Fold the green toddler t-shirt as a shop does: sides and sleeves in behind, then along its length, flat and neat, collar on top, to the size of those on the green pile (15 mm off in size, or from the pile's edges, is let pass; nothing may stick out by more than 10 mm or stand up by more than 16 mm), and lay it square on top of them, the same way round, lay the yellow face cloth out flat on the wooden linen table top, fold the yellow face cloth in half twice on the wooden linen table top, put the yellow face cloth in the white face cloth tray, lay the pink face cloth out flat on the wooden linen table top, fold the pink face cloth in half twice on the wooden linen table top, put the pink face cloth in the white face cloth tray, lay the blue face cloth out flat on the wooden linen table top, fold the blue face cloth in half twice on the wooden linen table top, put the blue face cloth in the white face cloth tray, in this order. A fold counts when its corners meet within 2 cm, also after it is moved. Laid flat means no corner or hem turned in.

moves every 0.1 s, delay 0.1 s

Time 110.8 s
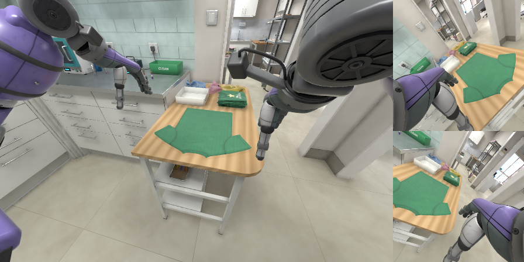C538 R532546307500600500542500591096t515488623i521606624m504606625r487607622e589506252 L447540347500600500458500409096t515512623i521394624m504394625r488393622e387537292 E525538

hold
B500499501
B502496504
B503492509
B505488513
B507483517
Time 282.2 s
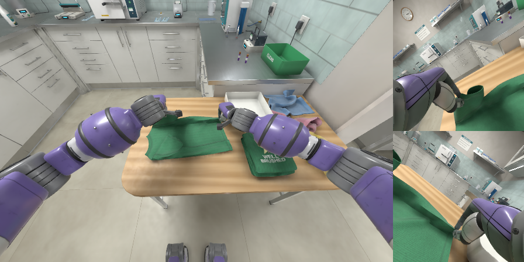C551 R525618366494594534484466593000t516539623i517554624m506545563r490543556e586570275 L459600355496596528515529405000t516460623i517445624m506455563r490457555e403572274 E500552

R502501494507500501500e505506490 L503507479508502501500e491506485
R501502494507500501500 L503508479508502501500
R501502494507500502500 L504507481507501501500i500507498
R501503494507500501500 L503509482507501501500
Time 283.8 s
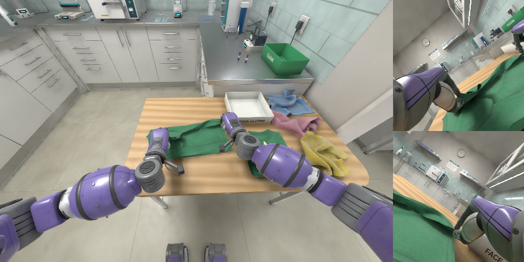C551 R526620359489579560486439578000t516539623i517554624m506545563r490543556e587581260 L463614332496582557506557418000t516460623i517444624m506455563r490457555e397582253 E500552

hold
Ri501492497
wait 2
R501500498 L500502499
R501500496501500500500 L501503497
R502501494 L501505495
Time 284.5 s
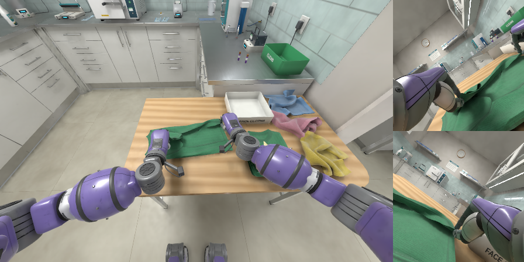C551 R526621359489579560486439578000t516539623i517554624m506545563r490543556e588582258 L463615331496582557505557418000t516460623i517444624m506455563r490457555e397582252 E500552

R502501494 L501506495
R502501493 L501507495
R502501493 L501506494
R502501493 L501506494
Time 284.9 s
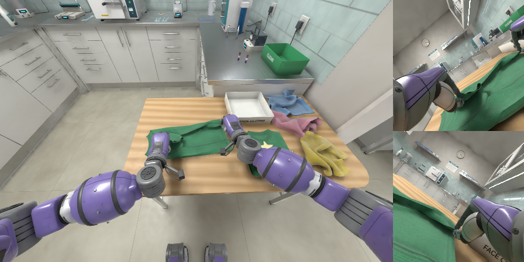C551 R527621356489579561486438578000t516539623i517554624m506545563r490543556e589582257 L463618329496582557505557418000t516460623i517444624m506455563r490457555e397583251 E500552

R502501493 L501506494
R501502494e504499497 L501505495501499500500
R501501495e503498498 L501504496
Re502499499 L501503498500500500500
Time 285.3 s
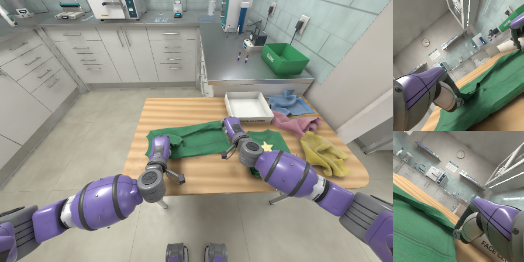C551 R528621353489579561486438578000t516539623i517554624m506545563r490543556e590582255 L464620327496582558506558419000t516460623i517444624m506455563r490457555e398584249 E500552

hold
hold
hold
hold
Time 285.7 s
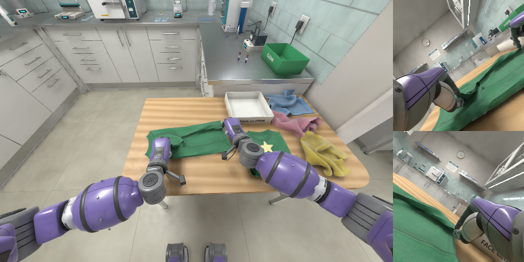C551 R528621353489579561486438578000t516539623i517554624m506545563r490543556e590582255 L464620326496582557506558418000t516460623i517444624m506455563r490457555e398584249 E500552

hold
R501500498498500500500 L500500500498500500500
R501500497495500499500 L500500500495500500500
R501500496493500499500 L500499500494500500500
R500500496492500499500 L500499500493500499500
R500500497491500498500 L500499499492500499500
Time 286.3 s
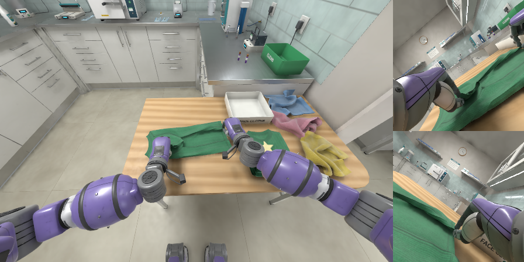C551 R528621352490582556486443581000t516539623i517554624m506545563r490543556e592580256 L464621326496585553506553415000t516460623i517444624m506455563r490457555e398584250 E500552

R500499499490500498500 L500499499491500499500e498494509
R500498500490500498500t500505498i500494498m500500502r500499502 L500499499491500500500t500496499i500505499m500500502r500501503
R500499501490500498500t500498500i500501500m500499504r500499505 L500498500491500500500t499503500i499499500m500501504r500501505
R500499500489500498500t500495501i499506501m500497508r500500507 L500499499491500499500t499507501i499495501m500501509r500504507
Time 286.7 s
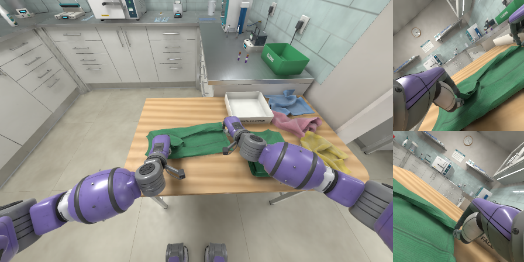C551 R528621351493590544485456588000t515539623i516554624m506545564r490542557e593575261 L464620325497591541506541409000t516460623i516445625m506455564r490458557e397581253 E500552

R500499501489500498500t500494501i499507501m500499509r500500507 L500498499491500499500m500501506r500502507
R500498500489500498500t500493501i499507501r500499505 L500499499490500499500t500508501i499493501r500501506
R500499500490500499500t500496500r500498504 L501499499491500500500t500504500i499497500m500500502
R500498498491500499500t500498500e501488511 L501498498491500500500t500503500i499497500m500500502
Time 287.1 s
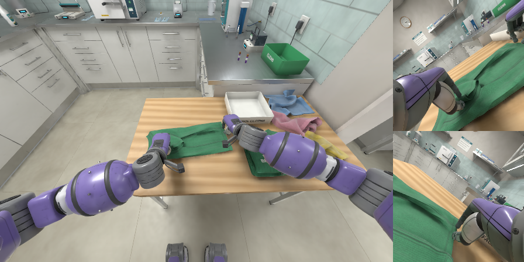C551 R528622350495595531484468593004t515533624i516561625m506543573r490542564e593571265 L464620324498595531507531405004t515467624i516439625m507456571r490460565e397580255 E500552

R500500495491500499500t500499500m500500501 L502499495491500499500m500500502
R501499494492500498500 L501499493492500499500m500500502
R501500493492500498500i500501500 L501499493492500499500t500501500i500499500
R501499493492500498500 L501498493492500500500
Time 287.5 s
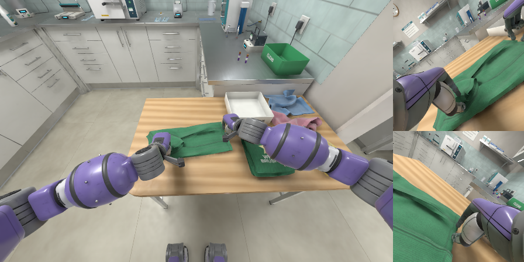C551 R529621348497598518483482597007t515531624i516563626m507543574r490540566e594567269 L464620322499598517507518402009t515470624i515436626m507456573r490460566e397579258 E500552

R500498493492500499500t500498500i500502500 L502498494492501500500t500502500i500499500
R500493495493498499500 L501494494493504500500
R500488496495495499500t500498500 L499489495495507500500i500499500
R501485497496494499500i499501500 L497486495496509500500i500499500
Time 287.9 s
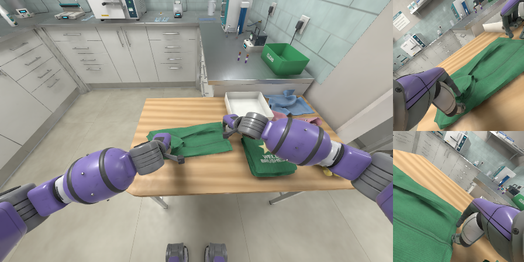C551 R529620345499600508481492598009t515529624i516564626m507544574r490540566e594564271 L465618319499600507504507400011t515471624i515436626m507456574r490460566e396577260 E500552

R500485496496494499500t500498500i499502500 L498486495496510500500t500501500i500498500
R501484496496494499500 L498486496496510500500e488484505
R501486497496495499500 L498487496496509500500
R500491498 L499491498497506500500
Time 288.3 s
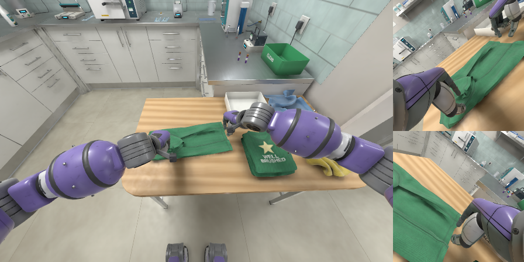C551 R529614343499600503474497596012t515528624i515566626m507544574r490540566e596561272 L464613317500600503492503400012t515472624i515434625m507456574r490460566e393573261 E500552

R500496500499498500500 L500496499
R500500500
R500500500500500500500
hold
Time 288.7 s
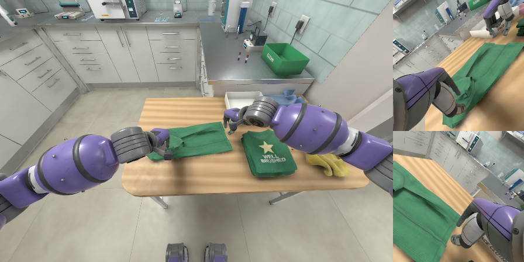C551 R529612343500600501471499596012t515527624i515566626m507544574r490540566e597559273 L464611316500600500486500401013t515472624i515434626m507456574r490460566e391570261 E500552

R500500500
L500500500500501500500
R499500501500502500500 L499500501500503500500
R498500501500504500500t500501500 L497500503500506500500i500501500
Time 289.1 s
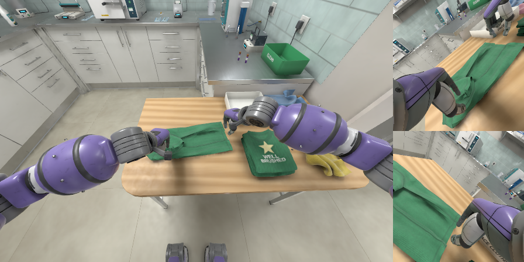C551 R529612343500600501471499596012t515527624i515566626m507544574r490540566e596559273 L464611316500600500486500401013t515472624i515434626m507456574r490460566e391570261 E500552

R496500500500506500500 L495500505500509500500
R496500500500507500500i500499500 L494499505500511500500
R495501501500508500500 L493499506500512500500
R495501501499509500500i500498500 L492499507500513500500t500499501
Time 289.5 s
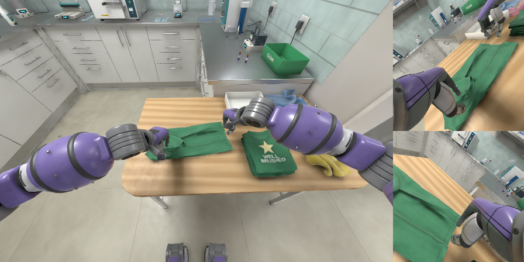C551 R528612343500600501480499598011t515528624i515565626m507544574r490540566e594561274 L462611318500600500473500404012t515472624i515435626m507456574r490460566e387566260 E500552

R495502500499509500500i500499500 L492500507499515500500t501497500i500505499r500500499
R495502500499510500500e492502506 L492500507499516500500t501499500i500501500r500499500
R494502500500510500500t500501500 L492500507499517500500
R494501501500510499500 L491500507500517500500t500499500i499500500
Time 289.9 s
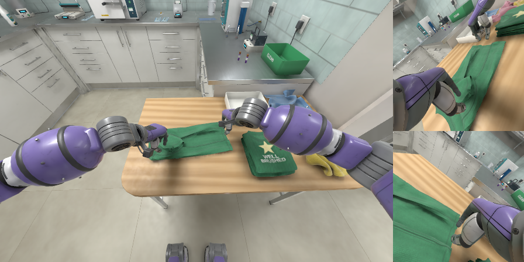C551 R526613343499600499491501600011t515528624i515564626m507543574r490540566e591562276 L459611321499600499456499410009t515471624i515437625m507456574r490460566e384562259 E500552

R494503500499511499500t500501500 L490500508500517500500t500499500i499500500
R495503500499511500500t500501500i500499500 L490500509500517500500t499500500r500501500
R495503500500511500500 L490500509499518500500t499500500
R495503500500511500500t500501500 L491500508499518500500i500501500
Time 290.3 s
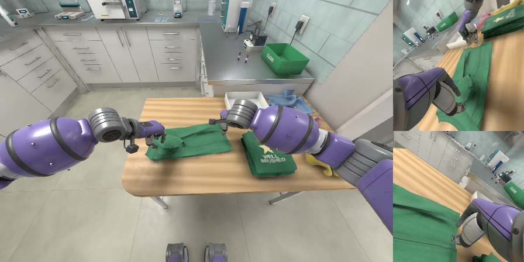C551 R524613343500600499506501600010t515529624i515564626m507543574r490540566e587565278 L456611324499600499436499424009t515470624i515436625m507456574r490459566e382557259 E500552

R495504500499511500500 L491500509500517500500t500499500
R495504500499511500500t500501500i500499500 L490501509500517500500t501500500
R496505500500510500500 L491503508500517500500t500499500
R496506500500510500500 L492504508500516501500t501500500
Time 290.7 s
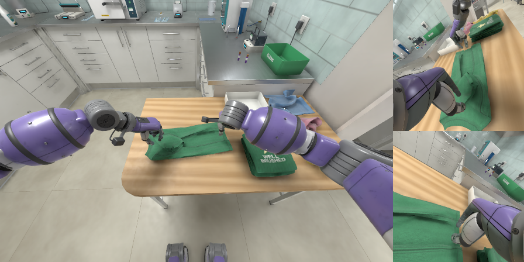C551 R521615343499600498523502597008t515530624i515563626m507543574r490540566e581568280 L451611328499600499417498444008t515470624i515437625m507456574r490460566e382555262 E500552

R496508499499510500500 L492506508500515501500t500499500
R496509499499509500500 L492508507500514500500
R497510499499508500500 L492508506500513500500
R498509500500507500500t500499500i500499500 L493508506500512501500i500501500
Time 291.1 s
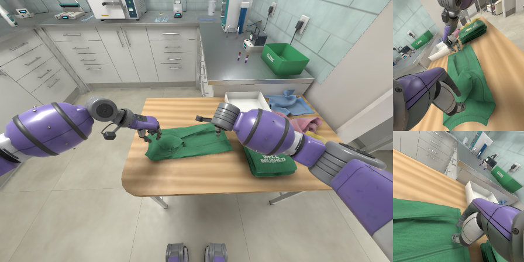C551 R520618343499600497535503594007t515531624i515563626m507543574r490540566e577571281 L448613330498600499408498460008t515469624i515437625m507456574r490460566e384556264 E500552

R498507500500506500500t500501500 L494507506500510501500
R498506499500505500500 L496506505500509501500
R499504500
L499501501
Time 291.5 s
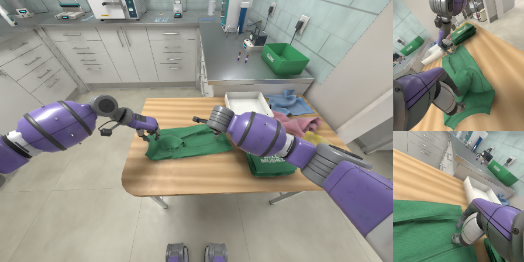C551 R519621343499600497543503590007t515531624i515562626m507543574r490540566e574573281 L446616333497600499403497475007t515469624i515438625m507456574r490460566e386557267 E500552

R500500500
hold
L500501499
L500503498499501500500
L500507497
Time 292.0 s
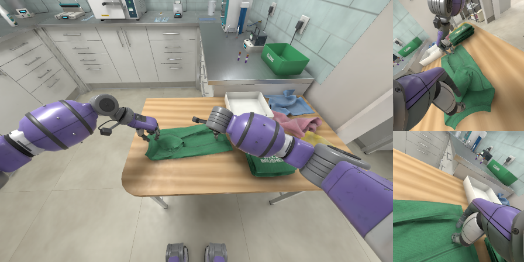C551 R519621343499600497544503590006t516532624i515562626m507543574r490540566e574573281 L445616333497600499403497476007t515469624i515438625m507456574r490460566e387557268 E500552

L501510496500502500500e499500499
Re501497502 L500511495
L500510495500502500500
L500509495
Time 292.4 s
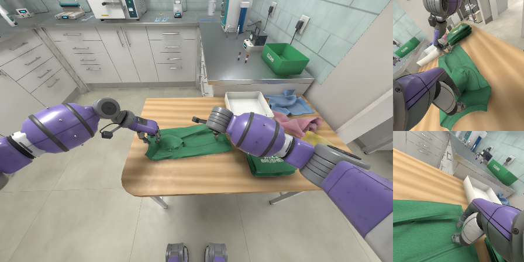C551 R519621343499600497544503590006t516532624i515562626m507543574r490540566e574572282 L445620331497600499402496478007t515469624i515438625m507456574r490460566e387558267 E500552

L501506497500501500500
hold
hold
hold
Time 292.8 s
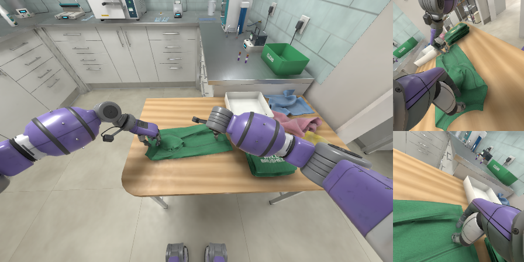C551 R519621343499600497544503590006t516532624i515562626m507543574r490540566e574572282 L446622330496600499402496479007t515469624i515438625m507456574r490460566e387559267 E500552

R500501500
L499501500
R500502500 L499502500
R500502500 L500502500
R500503500 L500502500
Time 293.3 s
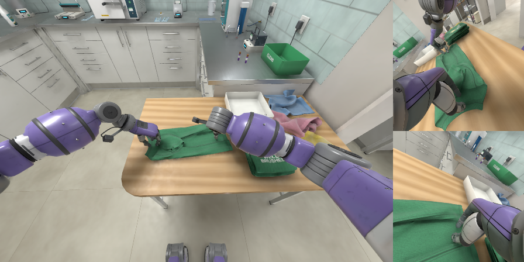C551 R519622343499600497544503590006t516532624i515562626m507543574r490540566e574572282 L445623330497600499402496479007t515469624i515438625m507456574r490460566e387559267 E500552

L500502500
R499502500 L500502500
R499502500 L500502500
R500502500 L500502500
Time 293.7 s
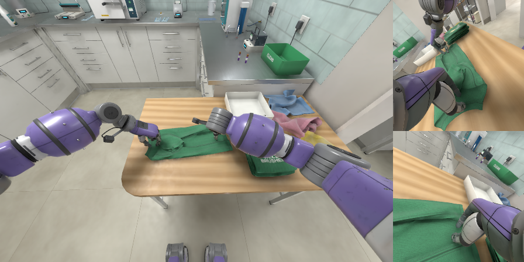C551 R519623343499600497544503590006t516532624i515562626m507543574r490540566e574573282 L446623330497600499402496479007t515469624i515438625m507456574r490460566e387559267 E500552

R500502500 L500502500
hold
Li500499500
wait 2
R500501501 L500501499
R500501503500498500500 L501502497500498500500
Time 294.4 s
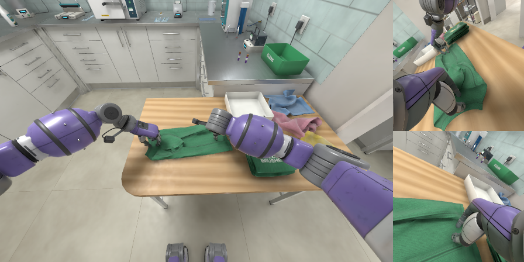C551 R519623343499600497544503590006t516532624i515562626m507543574r490540566e573573281 L446624330497600499402497479007t515469624i516438625m507456574r490460566e387559267 E500552

R500502506500497500500 L501502495500496500500
R501502507500496500500 L502501494500496500500
R500502508500496500500 L502502493500496500500i500498501
R500502508500496500500i500502500 L502502493500495500500
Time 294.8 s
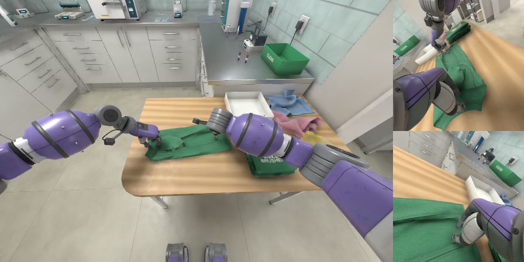C551 R519624345499600497540503591006t516531624i515561625m507543574r490540566e573573282 L446624329497600499403497475007t515469624i515439625m507456574r490460566e386559265 E500552

R499502508500496500500 L503501493499495500500
R499502509499495500500t499500500 L504502492499495500500
R499502510499494500500 L504502492499494500500i499498500
R499502510500494500500i499503501 L504502492500494501500
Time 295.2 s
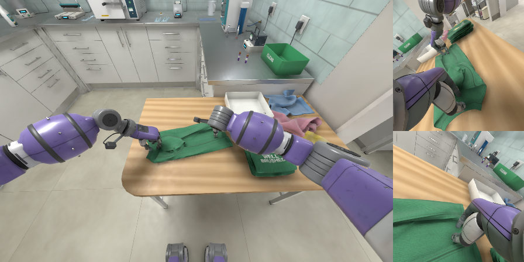C551 R519624349499600496534504594006t515531624i516560625m507544574r490540566e573571283 L447624326497600499405497468007t515469624i515438626m507456574r490460566e384558262 E500552

R499502510500495500500i499504501 L504502492500494501500
R498502510500494500500 L505502491500494500500
R498502511500494500500i499505501 L505502491499493500500
R498502511500494500500 L506502490499493500500
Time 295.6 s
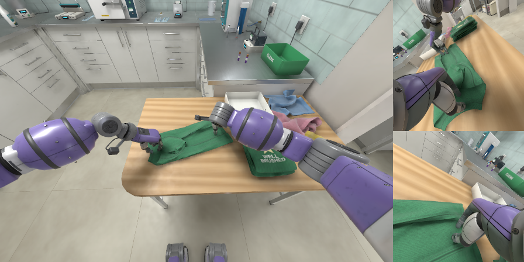C551 R518624353500600497526503597006t515531624i515561625m507544574r490540566e572570284 L449624323497600499409497460007t515469624i515438625m507456574r490460566e382558260 E500552

R497502512500494501500 L507501490500493500500
R497502511500493501500 L507502491500493500500
R496502511500493500500t501500501 L507502491500493500500
R496502512500493500500i499504501 L508501491499492500500
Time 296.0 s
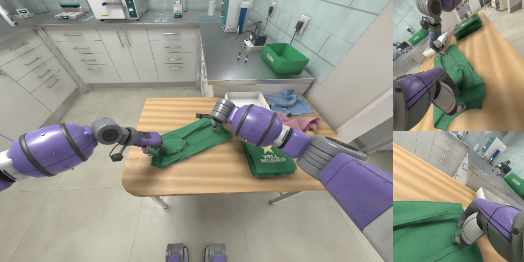C551 R517624357499600497518503598006t514531624i515562625m507544574r490540566e572569285 L451624319497600499412497452007t515469624i515438625m507456574r490460566e381558258 E500552

R495502512500493500500 L508501491499492500500
R495502511500493500500 L509502491500492500500
R495503511500493500500 L510501491500492500500i500498501
R494503511500492500500t501501499 L510501491500492500500
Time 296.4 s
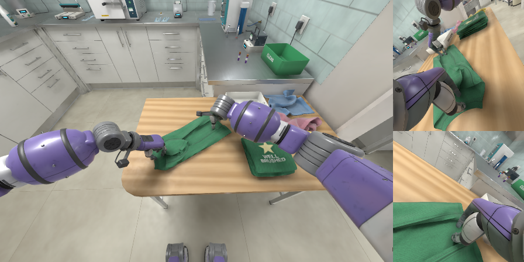C551 R515624361500600497509503600007t515531625i515563626m507544574r490540566e569568287 L454624316497600498418497442007t515469624i515438625m507456574r490460566e381559256 E500552

R493502511500492500500 L511502492499492500500
R493502511499492500500 L511502492499492500500
R493503511499493500500 L512502492500492500500
R492503510500493500500 L512502492500491500500i500499500
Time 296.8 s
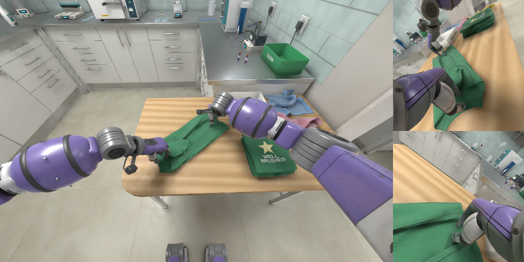C551 R513624366500600497498503600006t516532624i515563626m507544574r490540566e567567289 L459624313498600497425497434008t515469624i515437626m507456574r490460566e382561255 E500552

R492502509500492501500t500499500 L513501492500491500500
R492502509500492501500 L512501493499492500500i499499500
R492503509500492500500t499500500 L512501494499492500500
R491503509500492500500 L513502495500492500500
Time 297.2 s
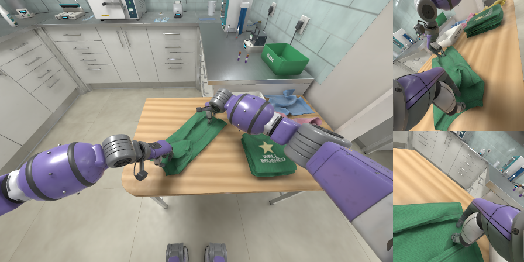C551 R510624370500600497487503599007t515531624i515563626m507544574r490540566e563565291 L463624309498600497434497425007t515469624i515438625m507456574r490460566e384566254 E500552

R490502508500492500500 L513502495500491501500
R490502508499493500500 L513501495500492501500
R491503507499493500500 L513501495500492500500
R491503507500493500500i500503500 L513502495500492500500
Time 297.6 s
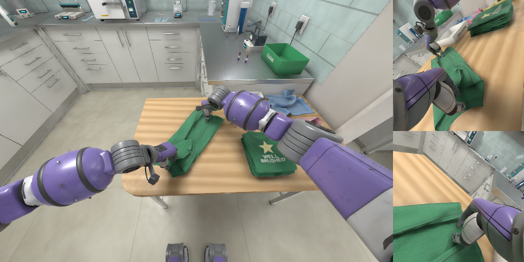C551 R506624374501600496476504597006t515531624i515563626m507544574r490540566e558563294 L469624307498600497444497417007t515469624i515438625m507456574r490460566e389572255 E500552

R491503506500492500500 L514502495499492500500
R490503506500493500500 L514501496499492500500
R490502505500493500500t501500500 L514502497500492500500
R490502505500493500500t501503499i500499500r500500499 L513502498500492500500
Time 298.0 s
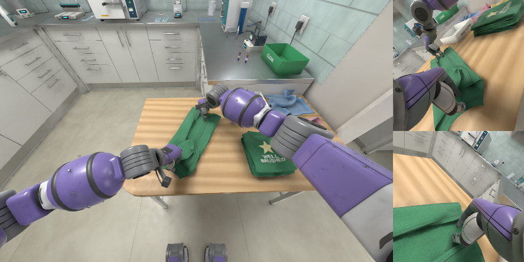C551 R503624376501600497467503594006t514531624i516562625m507544574r490540566e554562295 L474624306499600497452497412007t515469624i515438625m507456574r490460566e393577255 E500552

R491502504499493500500t501507498i501494498m500500497r500500497 L513502498499493500500
R490502504499493500500t501511497i501491497 L513501498499493500500
R490502504500493500500m500500497r500500497 L513502498500493500500
R491502504500494500500m500500497r500500497 L513502498500493500500
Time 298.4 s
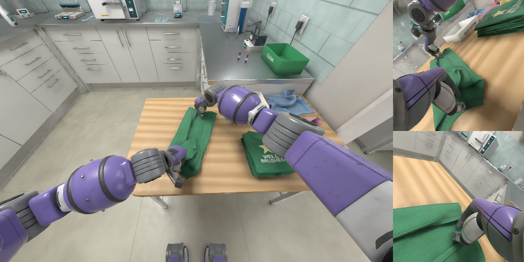C551 R499625378501600496458504591000t515537623i516557623m507544572r490540564e549561296 L479624305499600497462497408007t515469624i515438625m507456574r490460566e399582256 E500552

R492501503500495500500t500501500m500500497r500500497 L512501499500493501500
R492501503500494500500i500501501m500500497r500500497 L511501499499494501500
R492502503500494501500t500498501m500500497r500501497 L511502500499494500500
R492502502500495500500t500497501i499503502m500500497 L510502500500494500500
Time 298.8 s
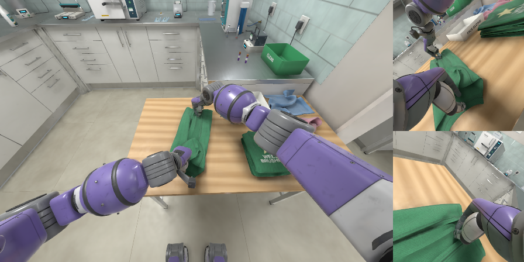C551 R495625379502600497450504587000t515541622i517554622m507544569r490540560e543560297 L483624304499600497471497404007t515469624i515438625m507456574r490460566e406587257 E500552

R492502501500495500500r500501499 L510502500500494500500
R493503501500495500500t501497501i499504501m499500500r500501501 L510502500500495500500
R494503501500496500500m500500502r500500502 L509501500500495500500
R494503501500496500500t501498501i499504501m500500503r500500503 L509501501499496500500
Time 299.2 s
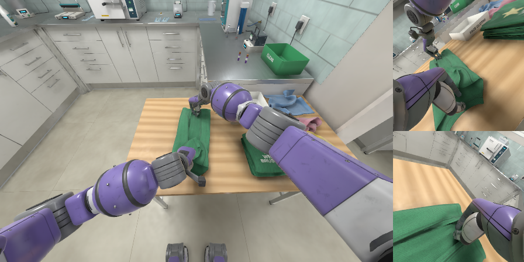C551 R492625380502600497444503583000t514538623i516555624m507544566r490541559e538558298 L487624304500600497479497402007t515469624i515438625m507456574r490460566e412590258 E500552

R494503501500496500500m500500503r500499503 L508502501499496500500
R494502501500496500500m500500503 L508502502500496500500
R496503500i499503501r500499502 L505502501500497500500
R498503499500499500500t501500500m500500502 Li499498501
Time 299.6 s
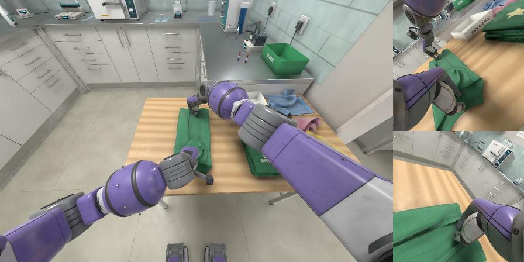C551 R490624381502600497439503579001t514535624i516558624m506544570r490541562e533556299 L491624305500600497485497401007t515469624i515438625m507456574r490460566e417592258 E500552

Rr500500502
hold
R500503500m500500501
hold
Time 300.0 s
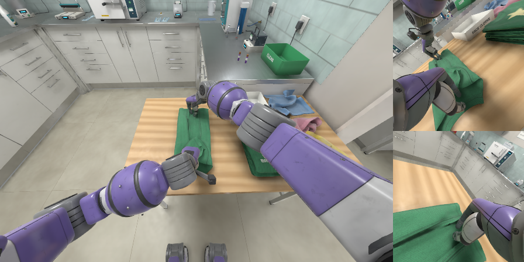C551 R490624381502600498439503579001t514535624i516559625m507544572r490540564e533556298 L491624305500600497486497401007t515469624i515438626m507456574r490460566e418592258 E500552

hold
Li500497500
R500500499t501499501m500500501 L500498500t500501500i499496500
R500495499t501498501i500503501r500500501 L500490500i499495500
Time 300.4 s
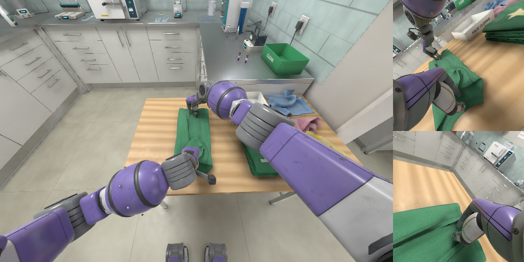C551 R489624381502600497439503579001t514535624i516559625m507544572r490541564e532556298 L491624305500600497486497401007t515469624i515438626m507456574r490460566e418592258 E500552

R501489500t501495501i500505501m500500502 L500482501t500502500i499495500
R501485500t500495500i499504500r500500501 L501478501i500499500
R501485500t500495500i499504500 L500481501t500502500
R500489500499501500500 L498484504499499499500
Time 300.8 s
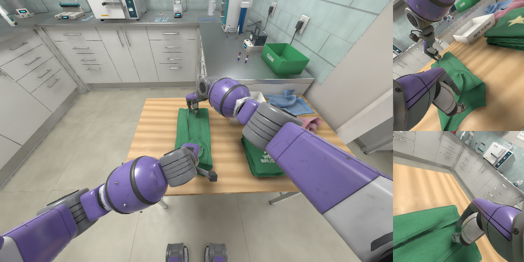C551 R490620380502600497439503579008t515530625i515563625m507544574r490541565e536556299 L491617304500600497485497401011t515471624i515433626m507456574r490460566e419592260 E500552

R501492501499503501500 L495488509499498498500
R501495501499505502500 L492489515499498497500t500501500
R504496502498506502500t500499500i500501500 L489490522499498497500t500501500i500499500
R505497502498507502500 L485490530499498497500e489489511
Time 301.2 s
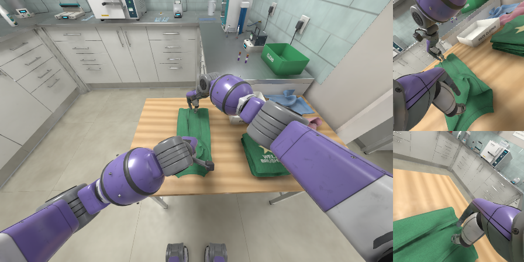C551 R490617381500600496443503582011t515528625i515565625m507544575r490541566e539556299 L489612309503600495488496401012t515472624i515434626m507456574r490460566e418590263 E500552

R507496503498507502500i500501500 L483492536499498497500t500501500e488487513
R509498504497508502500i500501500 L481493541499498497500t500501500
R510497505497508502500t500499500i500501500 L481493544499498497500t500502500i500499500
R510498505498508502500i500501500 L481494546499498496500t500501500
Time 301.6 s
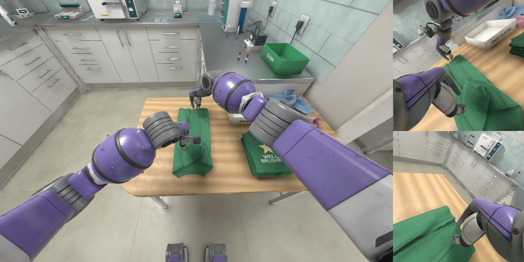C551 R493615382497600492451505587012t515527625i515566625m507544575r490541566e541555299 L482608324508600494490494401014t515473624i515433626m507456574r490460566e414585267 E500552

R512498505498508502500t500499500i500501500 L483496547499498496500t500501500
R512499505497508502500 L487498544499498496500
R512499505497508502500t501499500i500501500 L491499542499498497500
R511500505498508502500 L493501540499498497500
